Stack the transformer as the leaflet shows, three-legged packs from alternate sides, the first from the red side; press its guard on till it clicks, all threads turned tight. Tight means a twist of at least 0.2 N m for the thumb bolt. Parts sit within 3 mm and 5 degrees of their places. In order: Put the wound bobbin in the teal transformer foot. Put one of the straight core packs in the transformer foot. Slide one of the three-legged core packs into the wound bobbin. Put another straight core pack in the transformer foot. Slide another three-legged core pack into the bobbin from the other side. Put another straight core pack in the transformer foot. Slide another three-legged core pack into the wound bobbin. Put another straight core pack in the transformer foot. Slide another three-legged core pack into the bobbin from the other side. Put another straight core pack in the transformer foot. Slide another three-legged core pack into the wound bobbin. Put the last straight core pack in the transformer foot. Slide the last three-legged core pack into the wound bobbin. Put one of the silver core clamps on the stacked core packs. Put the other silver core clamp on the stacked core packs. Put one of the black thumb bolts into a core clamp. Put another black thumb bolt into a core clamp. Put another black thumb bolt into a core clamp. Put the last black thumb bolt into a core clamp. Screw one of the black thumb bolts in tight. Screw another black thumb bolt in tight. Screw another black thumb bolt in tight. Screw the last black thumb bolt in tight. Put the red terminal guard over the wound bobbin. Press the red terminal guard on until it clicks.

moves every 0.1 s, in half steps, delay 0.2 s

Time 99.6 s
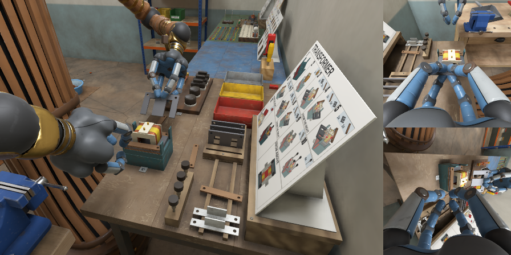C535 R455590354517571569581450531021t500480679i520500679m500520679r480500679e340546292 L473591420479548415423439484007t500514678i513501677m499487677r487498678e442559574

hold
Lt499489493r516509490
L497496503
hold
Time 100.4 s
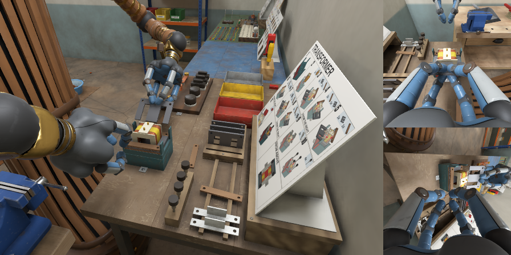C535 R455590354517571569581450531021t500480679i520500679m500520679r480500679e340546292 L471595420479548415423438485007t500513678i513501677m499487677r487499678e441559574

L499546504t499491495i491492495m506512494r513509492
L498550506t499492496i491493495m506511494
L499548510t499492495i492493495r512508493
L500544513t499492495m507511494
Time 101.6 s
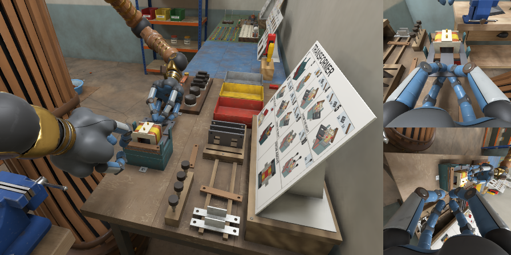C535 R455590354517571569581450532021t500480679i520500679m500520679r480500679e340546292 L471614421478545413424437486009t500513678i514502677m498484680r484497680e434566571

L488504466t498495497
L491502471t500494497i491498495m502513492r513502492e526502481
L493502483
hold
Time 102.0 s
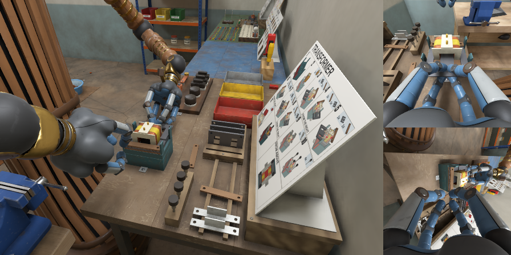C535 R455590354517571569581450532021t500480679i520500679m500520679r480500679e340546292 L470614413478545413424437486010t500513677i514502677m498484680r484498680e438568566

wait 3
L497504501t500497499i495499498m502506497r507502497
Lt500501500i499500500m500501500r501500500
Li501500500m500499500r499500500
Lt500502500i502500500m500498500r499500500
Lt500502500i503499500m500498499r498500499
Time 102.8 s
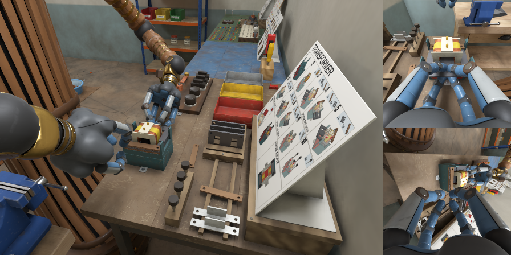C535 R455590354517571569581450531021t500480679i520500679m500520679r480500679e340546292 L469614412478545413424437486010t500514678i514503677m496484679r484497680e439568565

Lt500503500i504499500m500497499r497500499
L496502501t500503500i504499500m500497500
hold
L500498513t500502500
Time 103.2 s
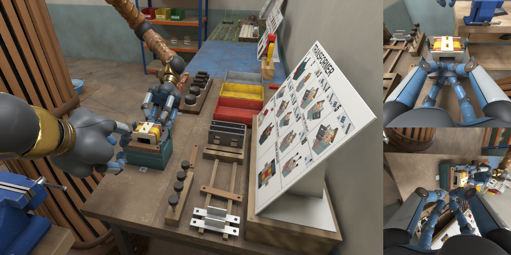C535 R455590354517571569581450531021t500480679i520500679m500520679r480500679e340546292 L469614412478546414424437485016t500517677i517503677m496481679r481497679e439568565

L508492532t500501500
L510482539i498500500
L507470528t500500501i499499501m501499500r499501500
L502474507t500501501i500499501m502499500r499502500
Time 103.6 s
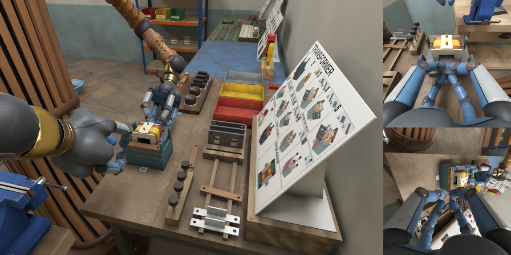C535 R455590354517571569581450531021t500480679i520500679m500520679r480500679e340546292 L470614415479547414423437485020t500519677i519502677m496480679r480497679e439567568

L494488485i502498501m503500500r499503500
L490500473
L492502470i502499501
L492502474
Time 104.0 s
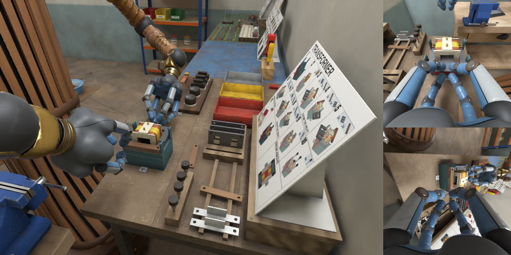C535 R455590354517571569581450531021t500480679i520500679m500520679r480500679e340546292 L470610416478547414423437485021t500520678i519501678m499479679r479499679e440565568

L493502483m501499500
L495500490
hold
hold
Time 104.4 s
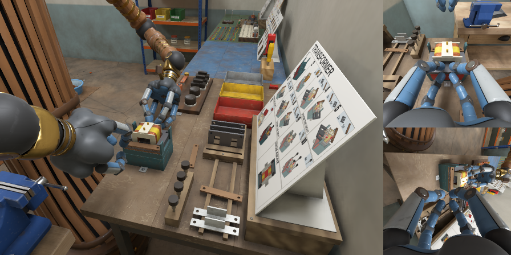C535 R455590354517571569581450531021t500480679i520500679m500520679r480500679e340546292 L469610411478547414424437485020t500520678i520500679m500480679r480500679e441567566

hold
Lm500499501
Lr499500501
hold
Lm500498501
hold
L500494511
L505482529
L508476545507500498500t500506501i506500500m500495500r494500500
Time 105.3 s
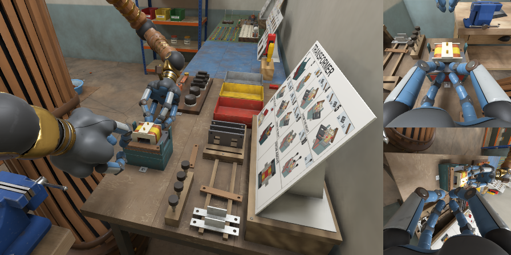C535 R455590354517571569581450531021t500480679i520500679m500520679r480500679e340546292 L469610410479547414424437485021t500520678i521500679m500480679r480500679e441567565

L506482555517500493500t500509500i509500500m500492499r492500499
L501494551526502492500t500508500
L496506541530504492500m500496500
L493512532533504490500
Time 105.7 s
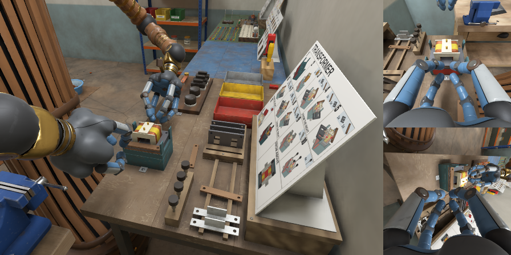C535 R455590354517571569581450531021t500480679i520500679m500520679r480500679e340546292 L471607419480552417422440481030t500525679i525500679m500475679r475500679e442561572

L494514530533502490500
L494514530535502491500
L494514530535502491500
L494514530533502490500
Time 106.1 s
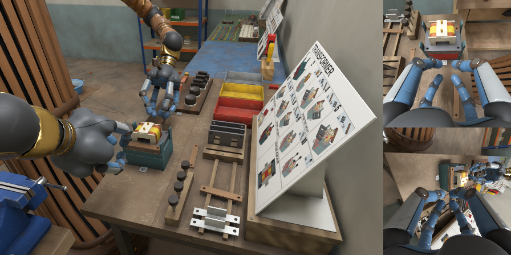C535 R455590354517571569581450531021t500480679i520500679m500520679r480500679e340546292 L470610427483572433418452470039t500529679i529500679m500471679r471500678e451552574

L494514530534502488500
L492514529534502488500e559478465
L492516529535502491500
L492518529535502491500
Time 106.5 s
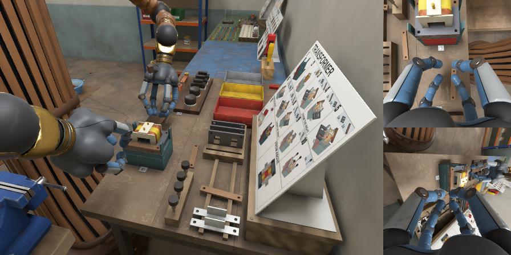C535 R455590354517571569581450531021t500480679i520500679m500520679r480500679e340546292 L469614435488588454414467460039t500529679i529500679m500471679r471500678e461548570

L492516529533504490500
L492516529533504490500
L493516527533502490500
L494514523529502491500
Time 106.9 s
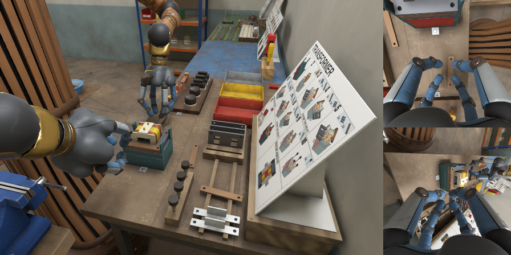C535 R455590354517571569581450531021t500480679i520500679m500520679r480500679e340546292 L468618443495598480412486455039t500529679i529500679m500471679r471500678e475544559

L494510517521502495500
L495506509511500498500
hold
L499500504
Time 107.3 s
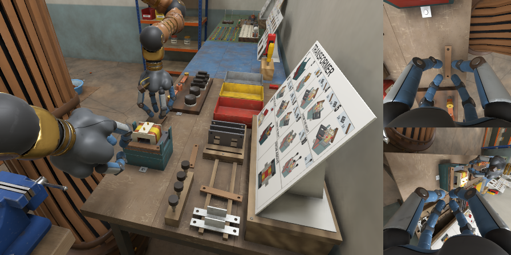C535 R455590354517571569581450531021t500480679i520500679m500520679r480500679e340546292 L467621447500600498411499455039t500529679i529500679m500471679r471500678e481544552

hold
hold
hold
L497516501e504500495
L497532503500502500500
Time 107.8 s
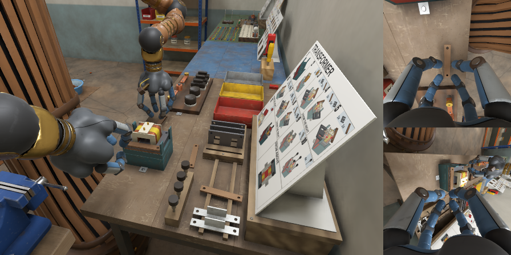C535 R455590354517571569581450531021t500480679i520500679m500520679r480500679e339546292 L467621448500600500411500455039t500529679i529500679m500471679r471500678e481544551

L499536504
L499532504
L499528504
L497520501
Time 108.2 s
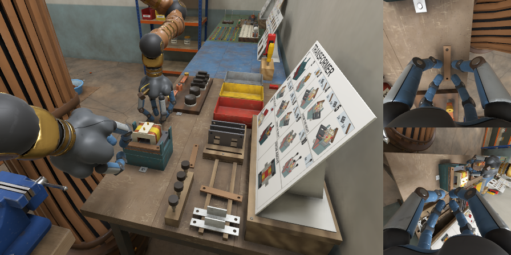C535 R455590354517571569581450531021t500480679i520500679m500520679r480500679e340546292 L467628448500600500411500455039t500529679i529500679m500471679r471500678e481546550

L497510501
hold
hold
Lt500498500i497500500m500503500r502500500
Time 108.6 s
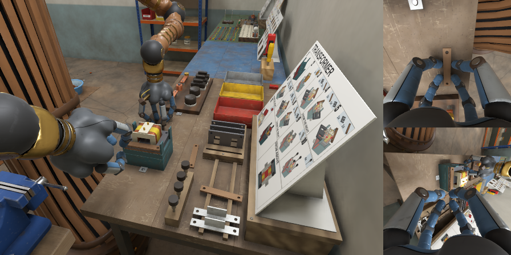C535 R455590354517571569581450531021t500480679i520500679m500520679r480500679e339546292 L467632448500600500411500455039t500529679i529500679m500471679r471500678e480547550

Lt500496500i495500500m500505500r504500500
Lt500496500i495500500m500505500
Lt500496501i495500500m500506500r504500501
Lt500496501i495500500m500506500r504500501
Lt500495500i494500500m500506500r505500500
